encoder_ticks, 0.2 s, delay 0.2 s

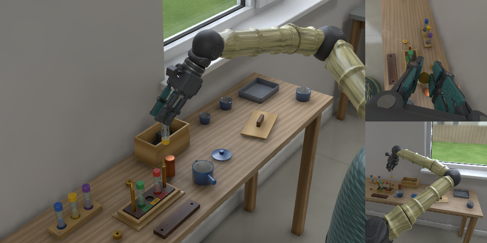R joints 109 47 94 112 102 64 11, 717 -37 265, 33 52 -79, 84 -54 0, 22. Torso joints 412. Camera 11 980 1001, 45 -72 -52, -85 -53 -1
3287,2582,3113,3327,3206,2772,2173,22,412

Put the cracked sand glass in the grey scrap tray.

3316,2694,3087,3361,3168,2798,2247,20,412
